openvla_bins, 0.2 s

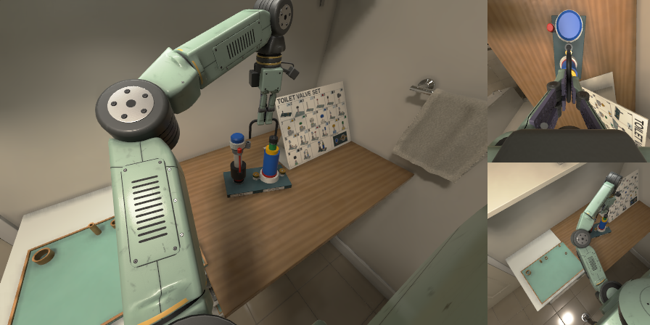R 62 -137 572, -1 76 65, -21 -63 75, 6. Base. Camera 1342, 0 -76 -64

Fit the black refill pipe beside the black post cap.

124 129 128 128 129 127 13 128 128 128
